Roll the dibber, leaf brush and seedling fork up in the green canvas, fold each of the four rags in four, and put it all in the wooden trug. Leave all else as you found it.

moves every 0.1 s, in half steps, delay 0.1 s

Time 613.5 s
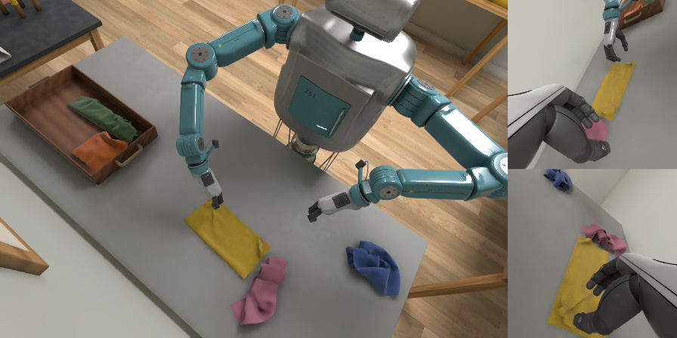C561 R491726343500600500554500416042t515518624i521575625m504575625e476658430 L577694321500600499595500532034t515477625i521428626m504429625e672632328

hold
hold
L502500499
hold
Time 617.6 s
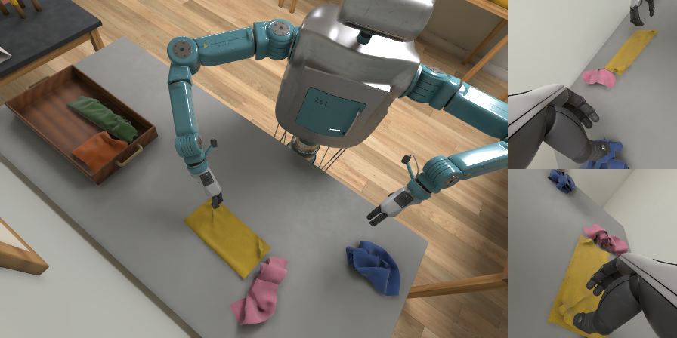C561 R490726343500600500556500417042t515518624i521575625m504575625e463651427 L621694322501600500578499562034t515477625i521428626m504429625e707632361

E437500
E425500
E435500
hold
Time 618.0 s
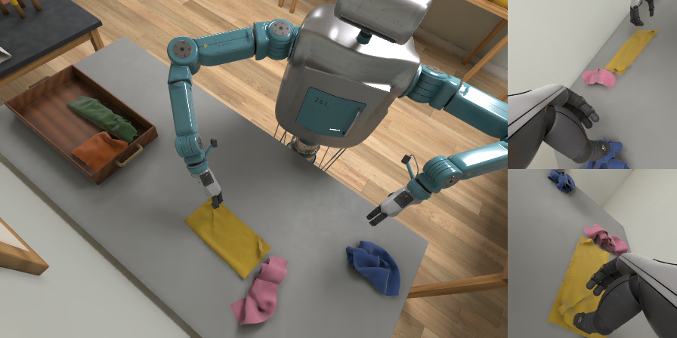C561 R490726343500600500556500417042t515518624i521575625m504575625e464651427 L621694322501600500578499562034t515477625i521428626m504429625e707632361

hold
hold
hold
hold
hold
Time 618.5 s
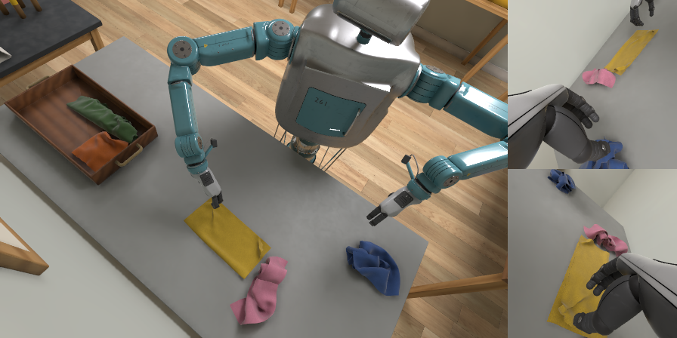C561 R490726343500600500556500417042t515518624i521575625m504575625e464651427 L621694322501600500578499562034t515477625i521428626m504429625e707632361

hold
R494512489500492500500
R487524480500482500500
R483534470500474500500
R483536468500472500500
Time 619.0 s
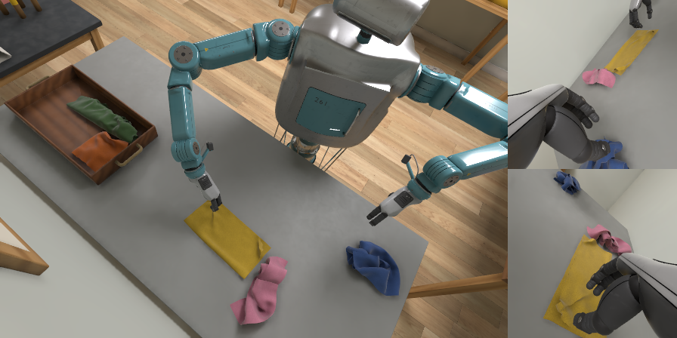C561 R488729340500600500563500422042t515518624i521575625m504575625e465653424 L621694322501600500578499562034t515477625i521428626m504429625e707632361

R484534469500474500500
R488530474500478500500
R492518486
R496506495498496501500
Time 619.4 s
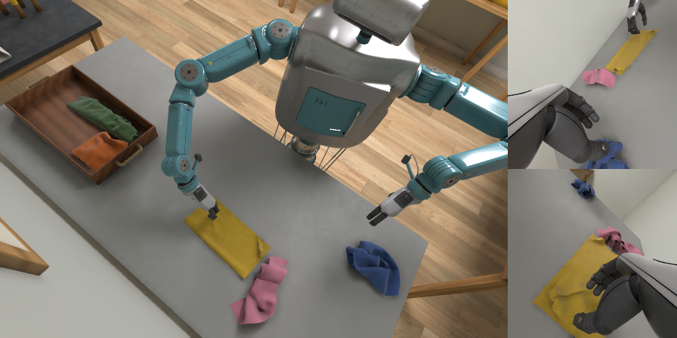C561 R486735334501600500575500434042t515518624i521575625m504575625e470660414 L621694322501600500578499562034t515477625i521428626m504429625e707632361

hold
hold
hold
R502508499
R504514499
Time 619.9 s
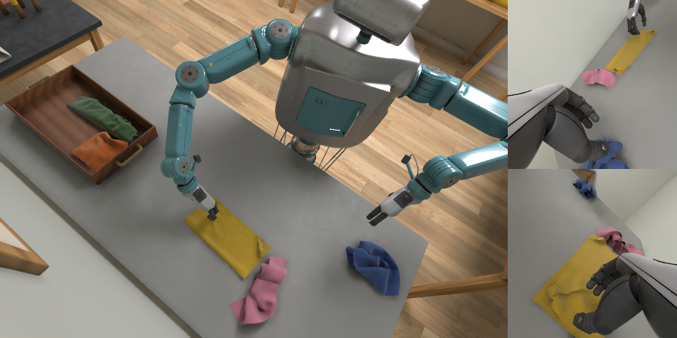C561 R485736334500600500575500434042t515518624i521575625m504575625e471661413 L621694322501600500578499562034t515477625i521428626m504429625e707632361

R506520498
R506522495
R505522496
R504518499
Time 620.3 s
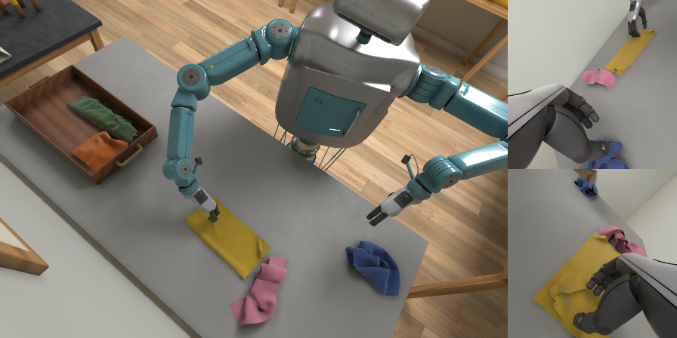C561 R486739334500600500575500434042t515518624i521575625m504575625e472663412 L621694322501600500578499562034t515477625i521428626m504429625e707632361

R503510500
hold
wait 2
R500502500
R500506500
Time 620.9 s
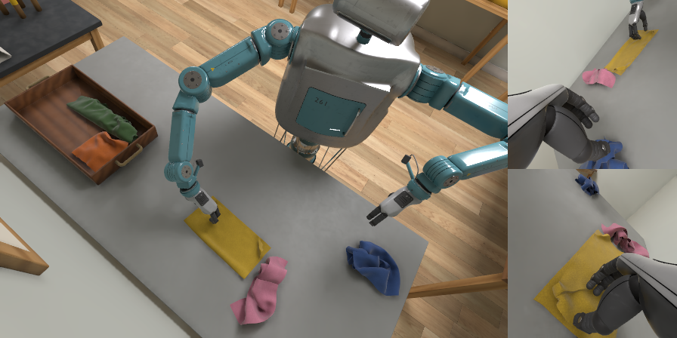C561 R487742334500600500575500434042t515518624i521575625m504575625e473665411 L621694322501600500578499562034t515477625i521428626m504429625e707632361

R500508500
R500508500
R500508500
R500510500
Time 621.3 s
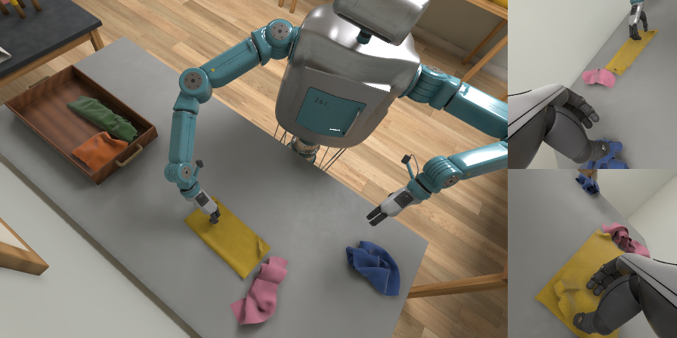C561 R487743334500600500575500434042t515518624i521575625m504575625e473665411 L621694322501600500578499562034t515477625i521428626m504429625e707632361

R500510500t500502500
Rt501508499i500496499m500498499
Rt501515498i500492499m500496499
R500508500502498499500t501518497i499490499m500495499
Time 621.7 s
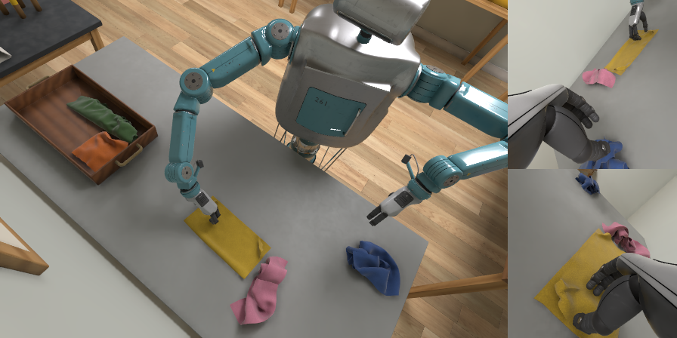C561 R487743333500600500575500434041t515518624i521575625m504574625e474666411 L621694322501600500578500562034t515477625i521428626m504429625e707632361

Rm500496499
R501506502t501510498i500494499m500495500
R500506503t501507499i500494499m501495500
Ri500494499m501495500
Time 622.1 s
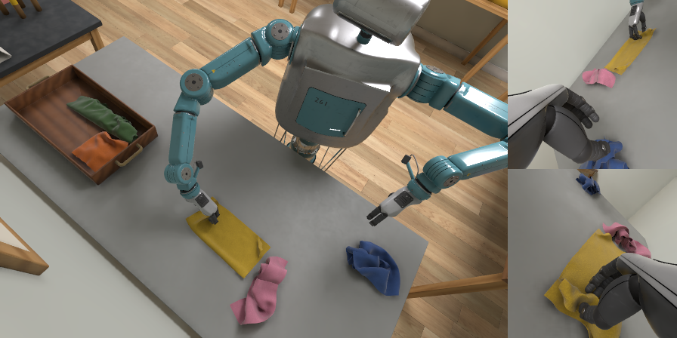C561 R487743333500600500576500435018t516535622i521566624m504569624e474666410 L621694322501600500578499562034t515477625i521428626m504429625e707632361

R500508503t500505499i500495499m500496500
Rt500503499m500497500
R500508503501500502500t499500501i500499501m500498501
Rt499496502i500501501m500500501
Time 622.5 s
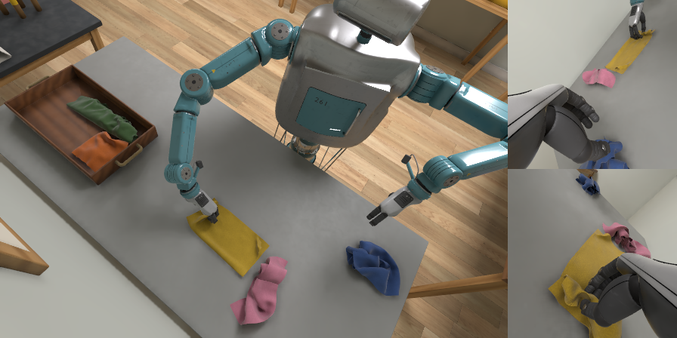C561 R487743333500600500576500435008t516539621i521561623m504564623e474666410 L621694322501600500578499562034t515477625i521428626m504429625e707632361

Rt500501500i500498500m500498501
Rt500504499i500497499m500497500
Rt500506498i500495499m500496500
Rt500506499i500495499
Rt500506498i500495499m500497500
R500510503t500507498
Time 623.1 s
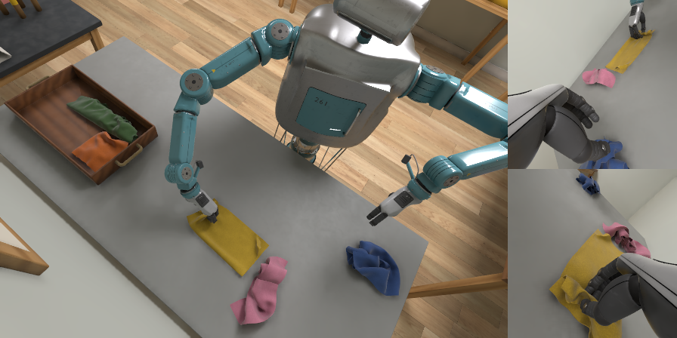C561 R487743333500600500576500435005t516540622i521559624m504561624e474666410 L621694322501600500578499562034t515477625i521428626m504429625e707632361

Ri500494499m500496500
hold
R498510504t500507498i499494498
Rt500508498m500497499
R498508504i499494498m500497499
Ri500494498
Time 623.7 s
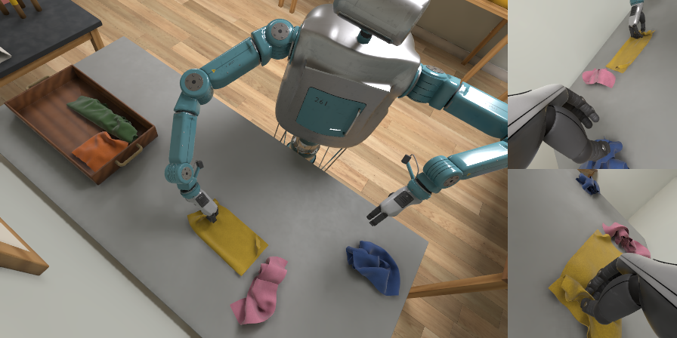C561 R487743333500600500576500435002t516541622i521557624m504558624e474666410 L621694322501600500578499562034t515477625i521428626m504429625e707632361

hold
Rt500507498i500493498m500498500
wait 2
Rt500508497i500492497m500497499
hold
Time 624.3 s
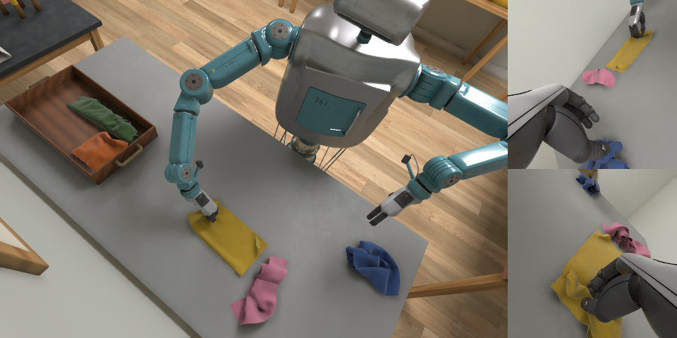C561 R487743333500600500576500435000t516543622i521557624m504556624e474666411 L621694322501600500578499562034t515477625i521428626m504429625e707632361

hold
R500510503
hold
R500506503
R501502502
R503496500
R504486499
R506478498
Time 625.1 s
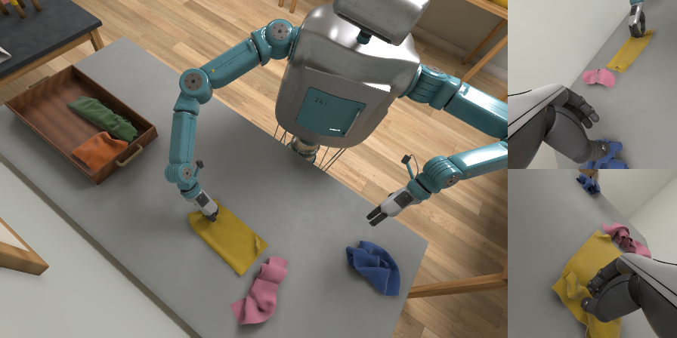C561 R487743333500600500576501435000t516543622i521557624m504556624e474666411 L621694322501600500578499562034t515477625i521428626m504429625e707632361

R507472500
R509466498
R510462497
R512458496
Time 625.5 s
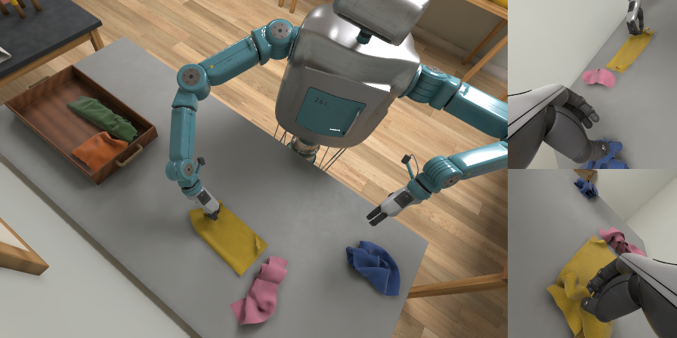C561 R489736333500600500576500435000t516543622i521557624m504556624e472663412 L621694322501600500578499562034t515477625i521428626m504429625e707632361

R512456496
R515460496
R512464496
R509476498
